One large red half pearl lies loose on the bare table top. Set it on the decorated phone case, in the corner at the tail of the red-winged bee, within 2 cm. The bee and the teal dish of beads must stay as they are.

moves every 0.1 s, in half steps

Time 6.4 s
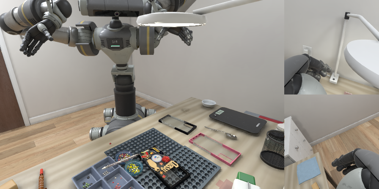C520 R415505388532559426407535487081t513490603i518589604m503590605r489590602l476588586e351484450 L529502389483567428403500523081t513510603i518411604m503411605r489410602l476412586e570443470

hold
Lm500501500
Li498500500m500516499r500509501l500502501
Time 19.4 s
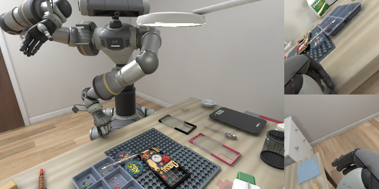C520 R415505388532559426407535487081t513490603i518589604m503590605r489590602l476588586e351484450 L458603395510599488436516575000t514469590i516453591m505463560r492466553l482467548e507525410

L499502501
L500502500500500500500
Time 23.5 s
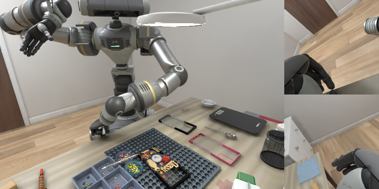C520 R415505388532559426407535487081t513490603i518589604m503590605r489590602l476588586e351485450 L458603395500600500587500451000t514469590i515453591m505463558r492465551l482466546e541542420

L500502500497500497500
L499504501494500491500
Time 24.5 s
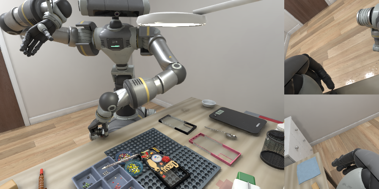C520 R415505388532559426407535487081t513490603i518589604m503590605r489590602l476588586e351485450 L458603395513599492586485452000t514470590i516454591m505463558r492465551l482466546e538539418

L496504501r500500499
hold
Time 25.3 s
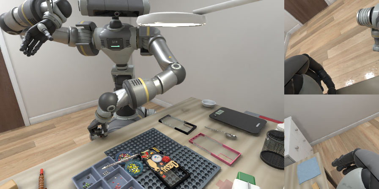C520 R415505388532559426407535487081t513490603i518589604m503590605r489590602l476588586e351485450 L457604395513599492586485451000t515466588i516455591m506463556r492465550l482466545e538539418

L501490501
L500486500t500501501i500499500m500500501r500500501l500500501
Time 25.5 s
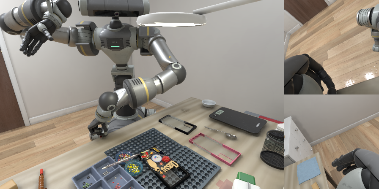C520 R415505388532559426407535487081t513490603i518589604m503590605r489590602l476588586e351485450 L457603395513599492586485451000t515466589i516455590m506463556r492465550l482466545e538539418

L499486496501500501500t500505502i499495501m500500504r500500503
L495490486506500511500t500507502i499493501l501502503
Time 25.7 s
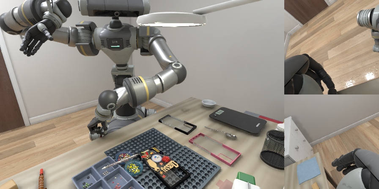C520 R415505388532559426407535487081t513490603i518589604m503590605r489590602l476588586e351484450 L457601395513599492586485451000t515467589i516453591m506464557r492465551l482466546e538538417

L492494477511500520500t500506501r500500503
L495498483510500516500m500500502l500501502
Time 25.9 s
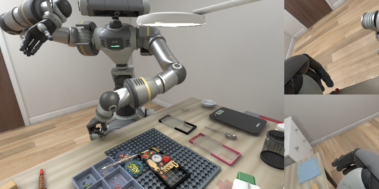C520 R415505388532559426407535487081t513490603i518589604m503590605r489590602l476588586e351484450 L456600392506600496587493451003t515472591i515449591m506463560r492465553l483468548e538539418

Lr500500502
Lm500500502
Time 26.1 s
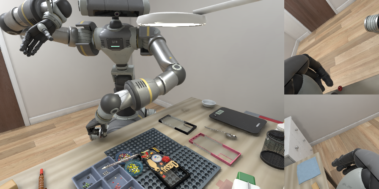C520 R415505388532559426407535487081t513490603i518589604m503590605r489590602l476588586e351485450 L456600392503600498587496451005t515473590i515448591m506464561r492466554l482468549e538540418

Lr500501501l500499501
L501502501
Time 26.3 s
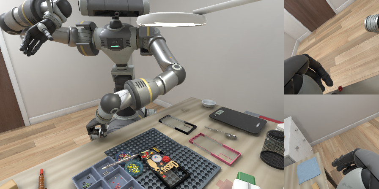C520 R415505388532559426407535487081t513490603i518589604m503590605r489590602l476588586e351484450 L456600392503600498587496451005t515474590i515448592m506464562r492466555l482468549e538540418

L500504508497500491500
L501508516492500483500
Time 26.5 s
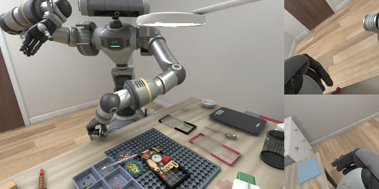C520 R415505388532559426407535487081t513490603i518589604m503590605r489590602l476588586e351485450 L456601393507600496587492451005t515474590i515448592m506464562r492466555l482467550e538540418

L500510511489500480500
L500512506490500484500
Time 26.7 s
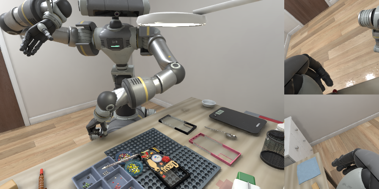C520 R415505388532559426407535487081t513490603i518589604m503590605r489590602l476588586e351484450 L456602394514599492586484452005t515474590i515448592m506464562r492466555l482467550e537538417

L499510501494500491500
L500508500
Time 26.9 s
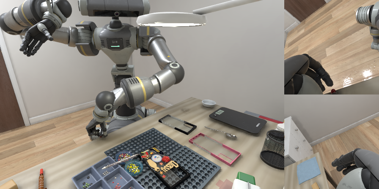C520 R415505388532559426407535487081t513490603i518589604m503590605r489590602l476588586e351485450 L456603394517598491586481452005t515474590i515448592m506464562r492466555l482467550e536538417

hold
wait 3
L499500499t500499500i500502500
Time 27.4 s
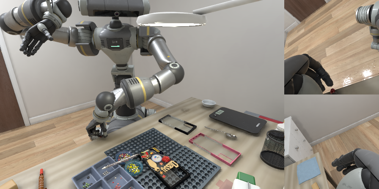C520 R415505388532559426407535487081t513490603i518589604m503590605r489590602l476588586e351485450 L456603394516598491586481452005t515474590i515448592m506464562r492466555l482467550e536538417

Lt500495500i501505500
hold
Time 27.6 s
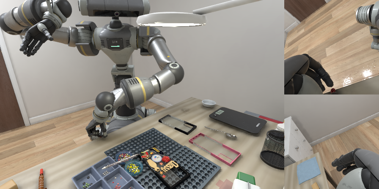C520 R415505388532559426407535487081t513490603i518589604m503590605r489590602l476588586e351485450 L456603394516598491586481452003t515472590i515450592m506464562r492466555l482467550e535538417

Li501505500
Lt500497500i500505500
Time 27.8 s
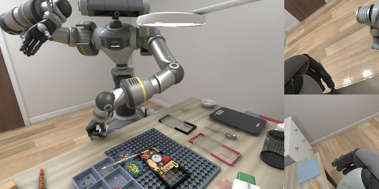C520 R415505388532559426407535487081t513490603i518589604m503590605r489590602l476588586e351485450 L456603394516598491586481452000t515469590i516453592m506464562r492466555l482467550e535538417

Li500505500
Lt500500499i500501499
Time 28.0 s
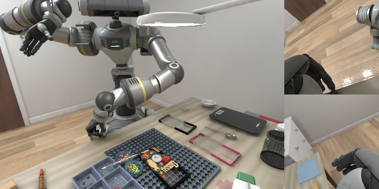C520 R415505388532559426407535487081t513490603i518589604m503590605r489590602l476588586e351484450 L456603394516598491586481452000t514469591i515454593m506464562r492466555l482467550e535538417

Lm500500498r500500498l500500499
Ll500500498
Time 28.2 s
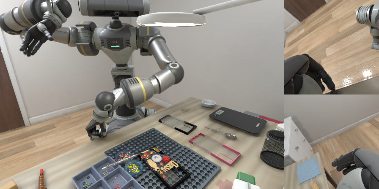C520 R415505388532559426407535487081t513490603i518589604m503590605r489590602l476588586e351485450 L456603394516598491586481452000t514470590i516454592m506463562r492466555l482467549e535538417

Lt500497499i500503499m500500497r500500498
Lr500499498
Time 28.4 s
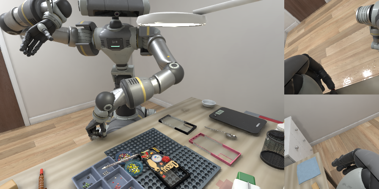C520 R415505388532559426407535487081t513490603i518589604m503590605r489590602l476588586e351485450 L456603394516598491586481452000t514470590i516454592m506463560r492466553l482467548e535538417

Ll500499499
hold
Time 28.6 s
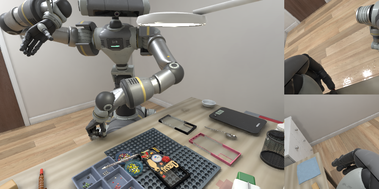C520 R415505388532559426407535487081t513490603i518589604m503590605r489590602l476588586e351485450 L456603394516598491586481452000t514469590i516454592m506463559r492466552l482467548e535538417

hold
L501500499506500509500t501498499
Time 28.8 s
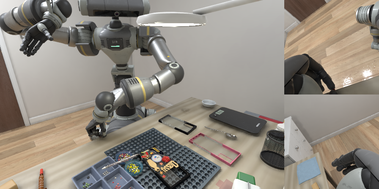C520 R415505388532559426407535487081t513490603i518589604m503590605r489590602l476588586e351485450 L456603394516598491586481452000t514469590i516454592m506463559r492465552l482466547e535538417

L503500497511500520500
L504500499515500527500
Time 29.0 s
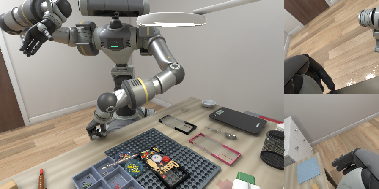C520 R415505388532559426407535487081t513490603i518589604m503590605r489590602l476588586e351485450 L456603394510599495587489451000t514469590i516454592m506463559r492465552l482466547e537540418

L506500497517500529500
L506500494514500523500
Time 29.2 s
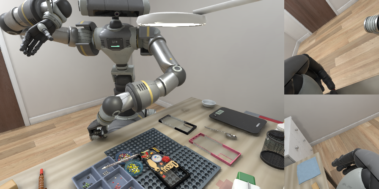C520 R415505388532559426407535487081t513490603i518589604m503590605r489590602l476588586e351485450 L456603394499600501587501451000t514469590i516454592m506463559r492465552l482466547e539542420

L506500494507504513500
L503502497500524503500
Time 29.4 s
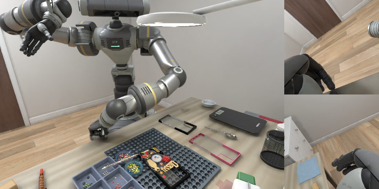C520 R415505388532559426407535487081t513490603i518589604m503590605r489590602l476588586e351485450 L457603393494600504586507450000t515469590i516455592m506463559r492465552l482466547e539544421

L500504500494548494500
L499504501496578493500
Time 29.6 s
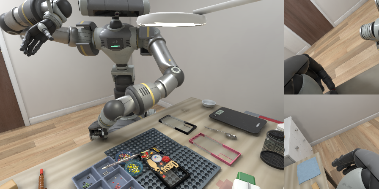C520 R415504388532559426407535487081t513490603i518589604m503590605r489590602l476588586e351484450 L457603393496600503577505436000t515470590i516455592m506463559r492465552l482466547e535543419

L499504501499600496500
L500504500499612499500
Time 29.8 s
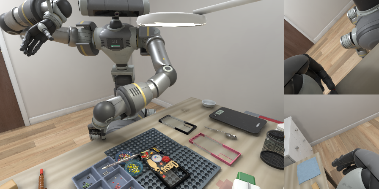C520 R415505388532559426407535487081t513490603i518589604m503590605r489590602l476588586e351484450 L457603393498600503550504413000t515470590i516455591m506463559r492465552l482466547e525541416

L500502500499618499500
L501502501499620499500
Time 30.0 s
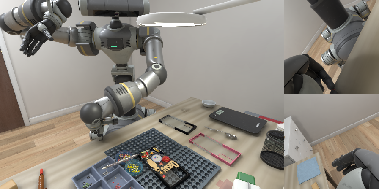C520 R415505388532559426407535487081t513490603i518589604m503590605r489590602l476588586e351485450 L457603393499600503509503400000t515470590i516455591m506463559r492465552l482466547e514538414

L500502500500618500500
L500502500501618499500
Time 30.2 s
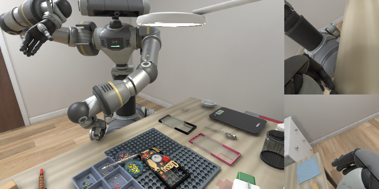C520 R415505388532559426407535487081t513490603i518589604m503590605r489590602l476588586e351485450 L457603393500600503466503406000t515470590i516455591m506463559r492465552l482466547e505536413

L500502500500620497500
L500502500499620499500e477488500
